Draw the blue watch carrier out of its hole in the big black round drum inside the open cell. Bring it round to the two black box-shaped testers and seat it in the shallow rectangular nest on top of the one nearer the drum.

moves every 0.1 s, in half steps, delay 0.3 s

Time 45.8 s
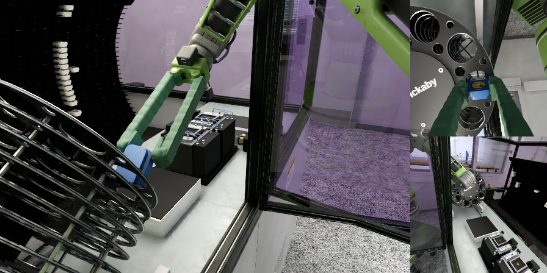C523 R475555365465557426592504460044e531470341

R462472550501546474500
R446480548488556479500
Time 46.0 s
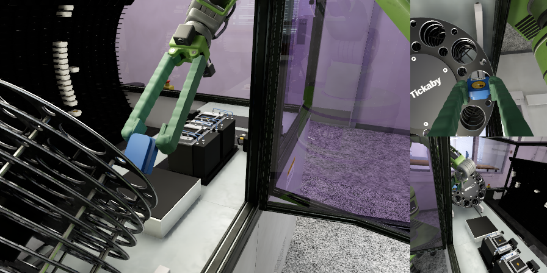C523 R476551370467568435590501456044e532464337

R441488544480562484500
R439490540475566485500
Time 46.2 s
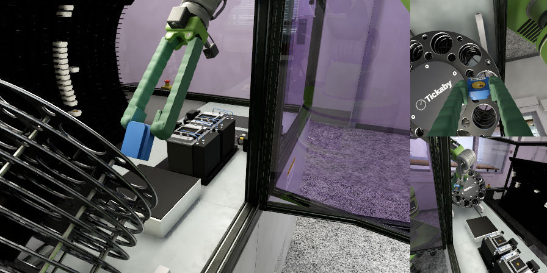C523 R472547375464573442581493441044e532463335

R440494536473566487500
R440500532473566491500
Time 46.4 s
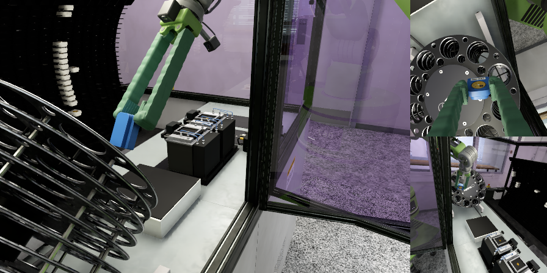C523 R465546380457572446564482425044e532464336

R444508532473566493500
R449512529473564493500
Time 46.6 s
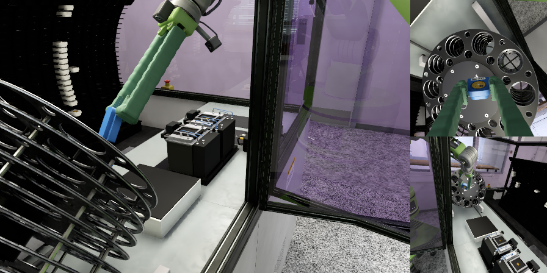C523 R458545384448569450543471414044e532464336

R453516525470564495500
R459522524468564496500
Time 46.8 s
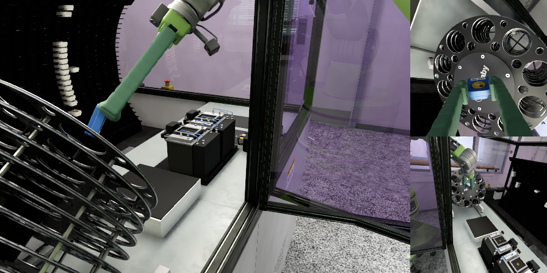C523 R452546387439566457520460410044e532463335

R472526521466562500500
R480528520464560502500
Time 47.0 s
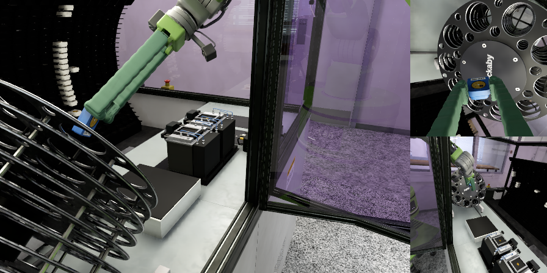C523 R445548391429563467492447415044e533461334

R486532519461560504500
R492532519461558504500
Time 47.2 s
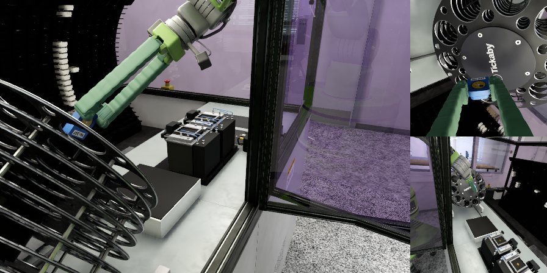C523 R442551393422558476474436427044e534459332

R500534520459554508500
R506534523457552509500
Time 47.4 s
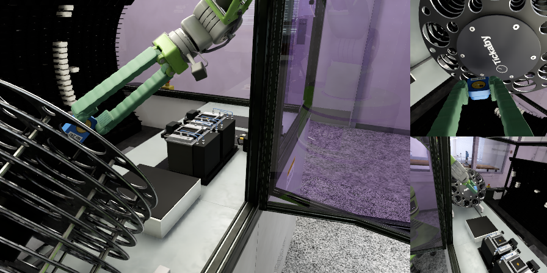C523 R441554395418555484463428441044e535457330

R511536529456554511500
R517538530456552513500
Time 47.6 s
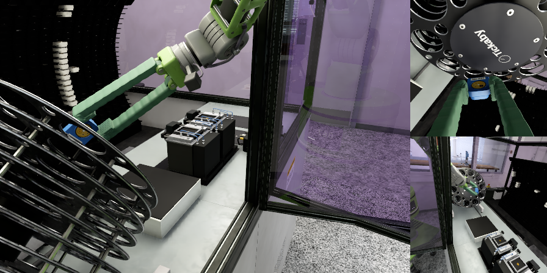C523 R441558397414551493455420461044e535457330

R523540531456552515500
R526544535456552515500
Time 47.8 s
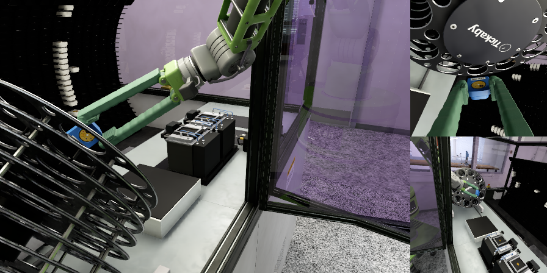C523 R442563401411546505454412491044e536457330

R532546536456552515500
R536548538456552517500
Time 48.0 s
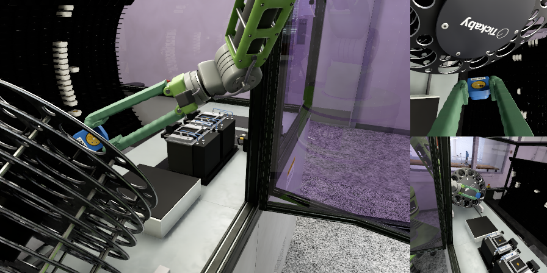C523 R444566404411543512458410510044e536458332

R540550539456550519500
R544550541457550521500
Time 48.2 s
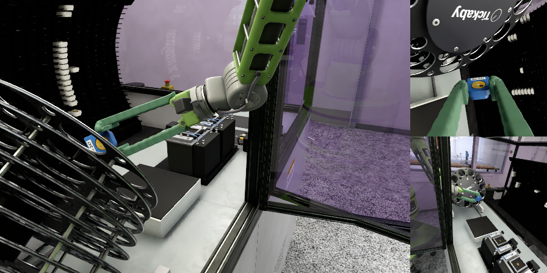C523 R448571408412541523467411533044e537460334

R546548539457550523500
R546546539459548526500
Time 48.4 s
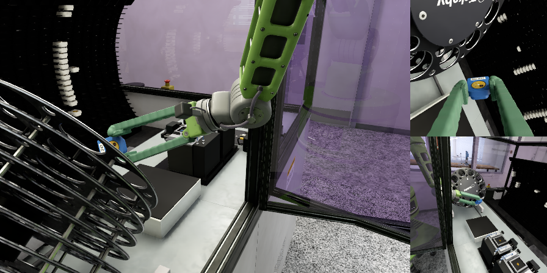C523 R452577412414539533482417553044e537462336

R546546541460546530500
R547544545462546534500
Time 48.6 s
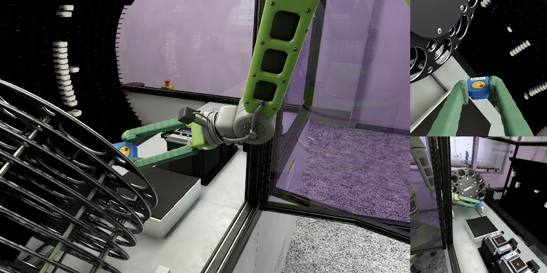C523 R457582416417538542501426568044e537465339

R551542546464546538500
R553540546465546542500
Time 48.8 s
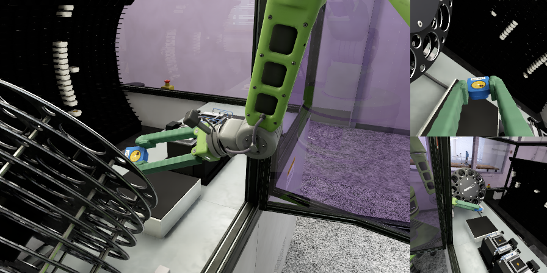C523 R462587421421536550521439577044e537469342

R555544548467544545500
R557552547471542545500
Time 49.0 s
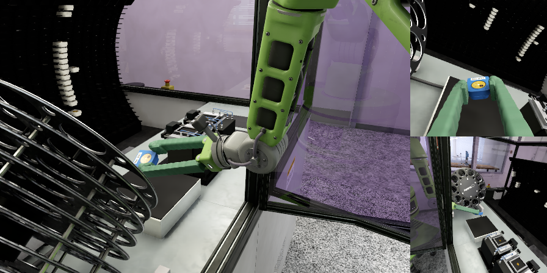C523 R468592426426533558542455579044e537474346

R550560540480534538500
R539564530487526529500
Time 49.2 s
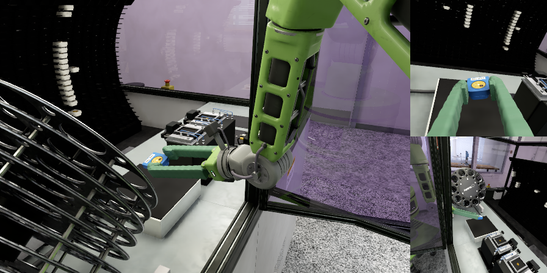C523 R474597431431529566561475575044e537480350

R522552517492516517500
R509534505
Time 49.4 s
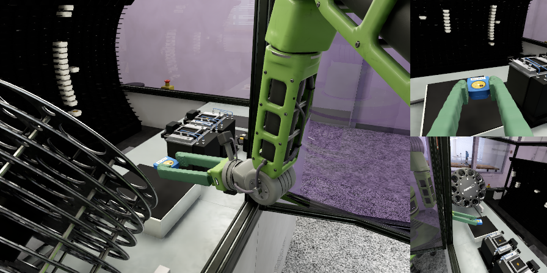C523 R480603436436525572573491568044e538489354

R502516500
R498506498500500500500
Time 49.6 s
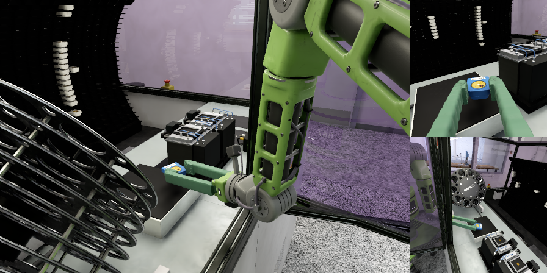C523 R483611438439522576578500563044e537496357

R498502498
hold
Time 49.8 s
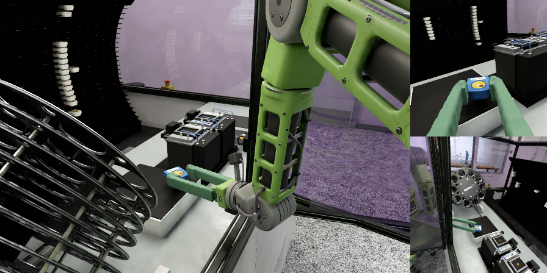C523 R483612438439522576578499563044e537498358

hold
R500506500498500496500
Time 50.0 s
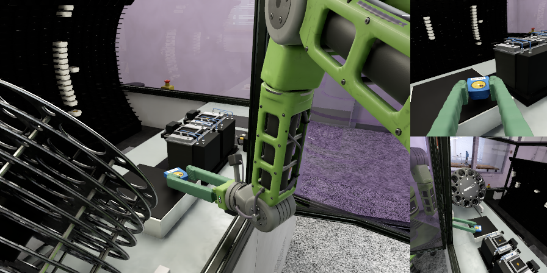C523 R483612438439522576578500563044e537499358

R500512500499500494500
R500514500501500494500
R500512500501500494500
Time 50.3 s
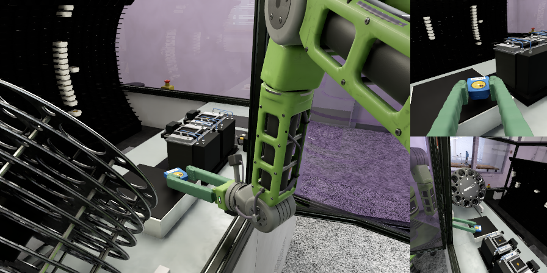C523 R483612438439523576578499563044e537498358

R500508500
R500502500500500498520
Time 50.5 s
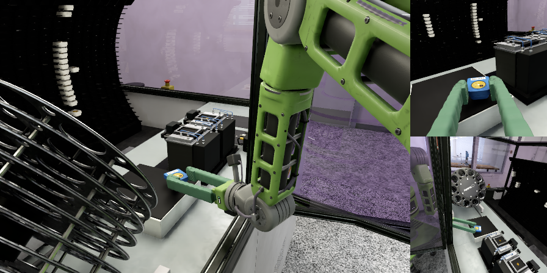C523 R483614438440524576578498563044e536499358

R500502500
hold
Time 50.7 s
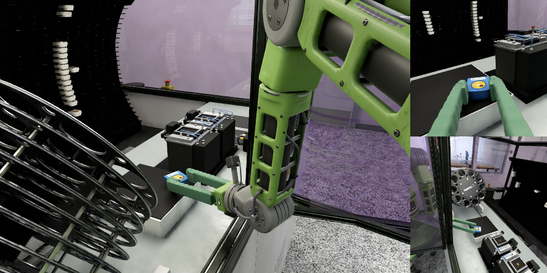C523 R483615438440526576578496563044e536499358

hold
hold
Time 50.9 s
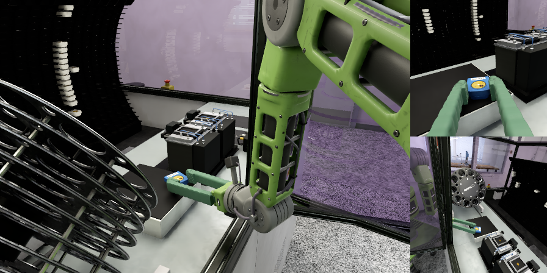C523 R483615438440526576578495563044e536499358

hold
hold
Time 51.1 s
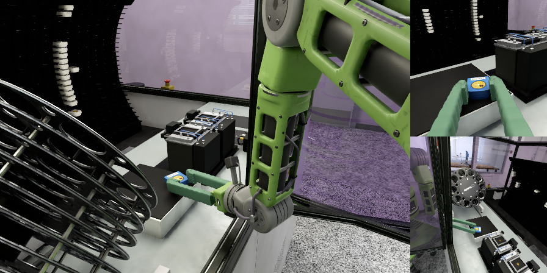C523 R483615438440526576578495563049e536499358

hold
R500496500498500500524
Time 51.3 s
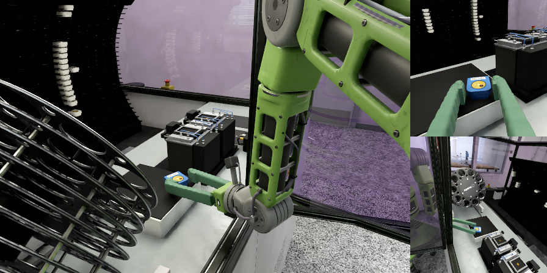C523 R483615438440526576578495563064e536499358

R500484498
R499470494494502501500
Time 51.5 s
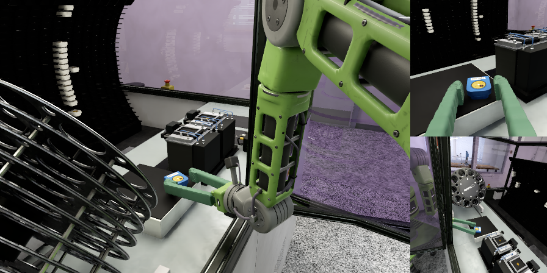C523 R483615438440526576578496563064e536499358

R498454480477502508500
R498446464462504512500
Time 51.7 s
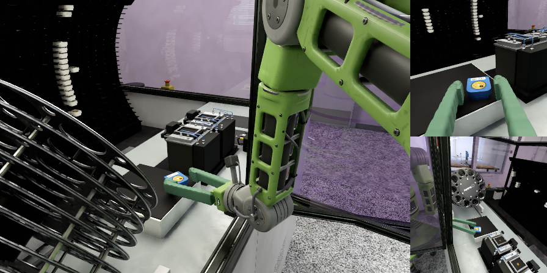C523 R483614438440526576578496563064e536497358

R501450452452506515500
R498462447448508516500
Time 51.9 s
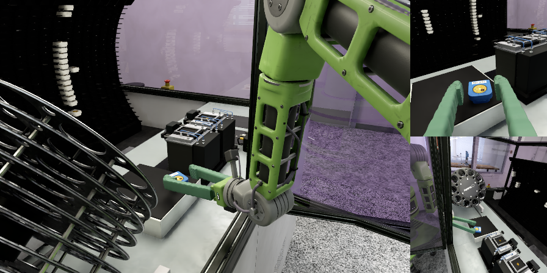C523 R482609436440530574578503562073e537490354

R494468449446510516500
R491466451446510514500
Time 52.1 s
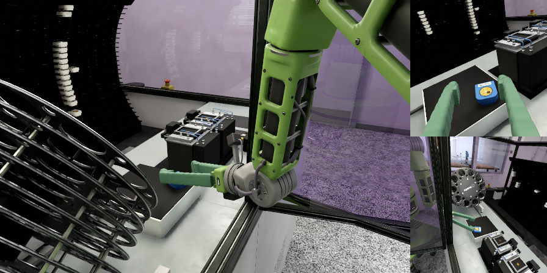C523 R483602429440542568579522557088e538478348

R490466459448514512500
R493468471449522508500
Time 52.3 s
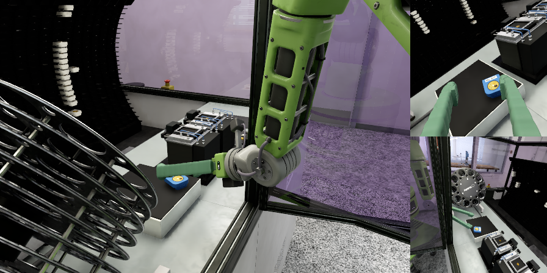C523 R482600425440549563580534550088e539468342

R493476487454530501500
R498482502460536494500
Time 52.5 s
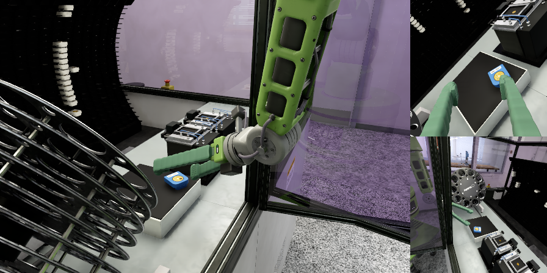C523 R481595420441560555581549533088e540460335

R499490512469542489500
R500498518477544485500
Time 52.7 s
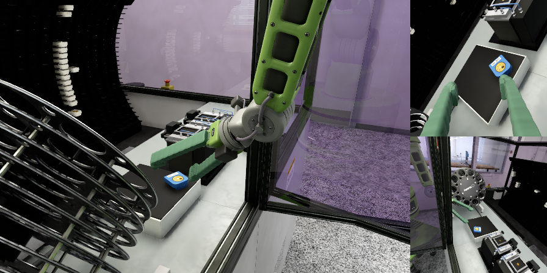C523 R481593419446566552583552520088e539455329

R498504518486536484500
R498508514491526487500
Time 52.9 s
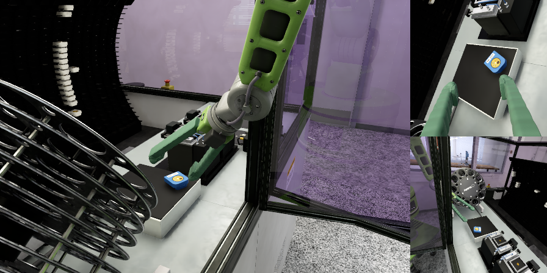C523 R481592420456575551586550500088e535452325

R498508514495522487500
R498506516499520488500
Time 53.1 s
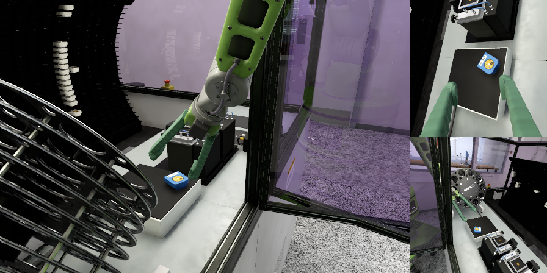C523 R481592422468580551588545485088e531452323

R498508518499520488500
R499516528500528478500
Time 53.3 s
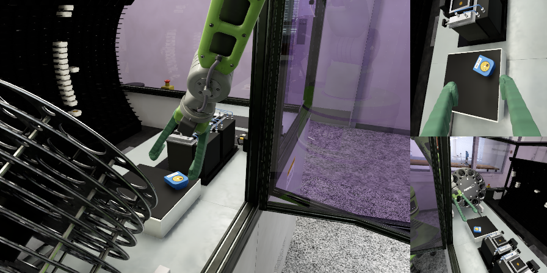C523 R480593423476582552588541477088e528453323

R498526536504538468500
R493530544508540461500
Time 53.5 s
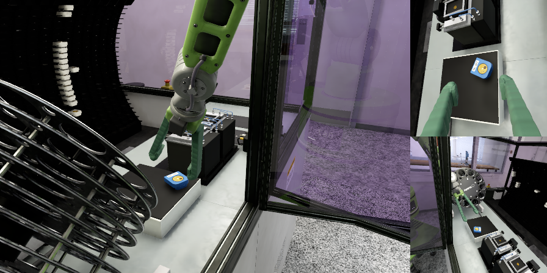C523 R480594425484583553588537470088e525455323

R493528549511538457500
R493524547513534459500
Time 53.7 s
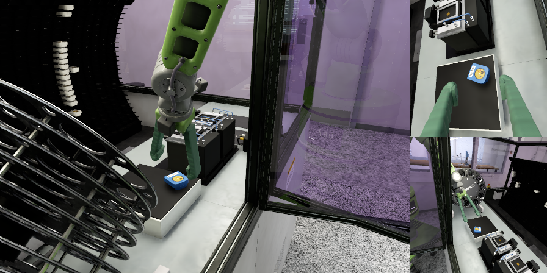C523 R480597429501584555587527458088e517460325

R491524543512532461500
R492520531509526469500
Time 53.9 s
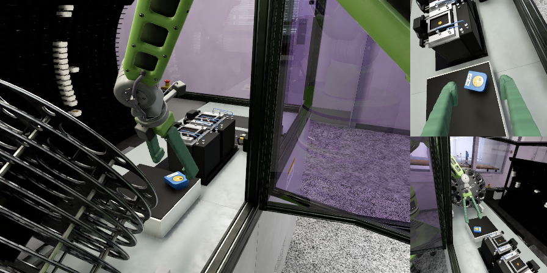C523 R479601435526579555582512444088e506472329

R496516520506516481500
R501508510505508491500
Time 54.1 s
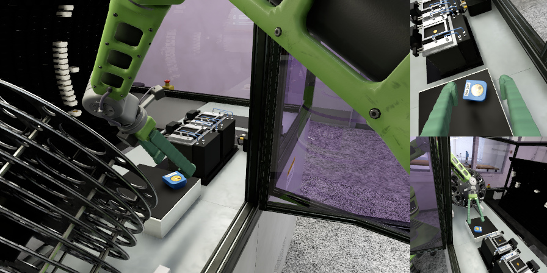C523 R479602439539574554577505437088e497486333

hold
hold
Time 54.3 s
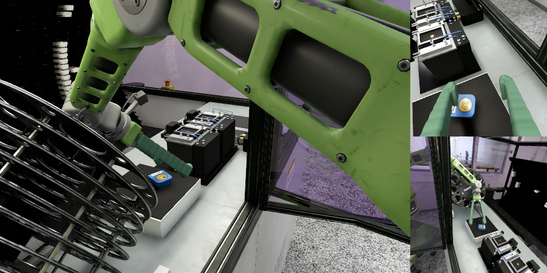C523 R478604441549570552573500431088e492497335

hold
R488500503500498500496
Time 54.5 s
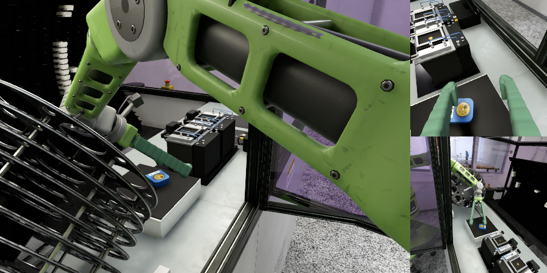C523 R478605441551569552572500430088e492500336

R475500507500496500500
R469504509500494500500
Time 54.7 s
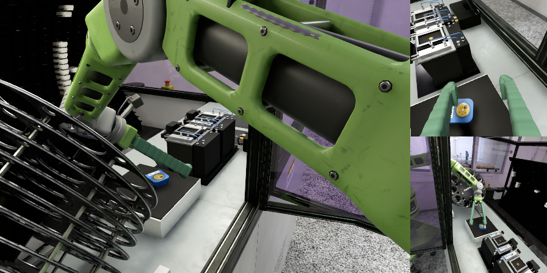C523 R478605441551568552572500431088e492499336

R465504508500494500500
R463506508502492500500
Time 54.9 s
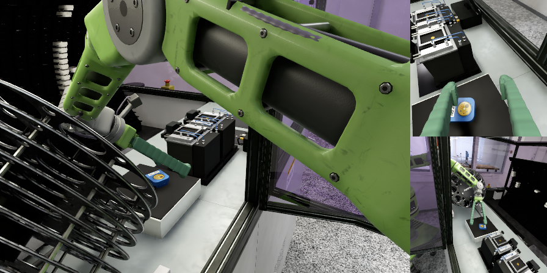C523 R475605442550568553573500432087e491501336

R465510510502492500500
R473520509500490500500
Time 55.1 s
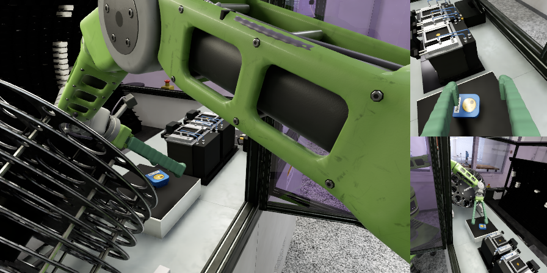C523 R472605443549569554574499433084e489504335

R479528508500490500500
R485532504502492500500
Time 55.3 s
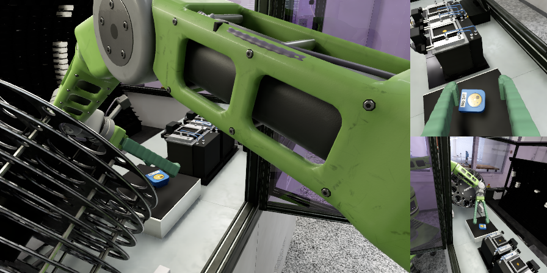C523 R467607444547568556577500436084e488507335

R492532501502496500492
R498524500
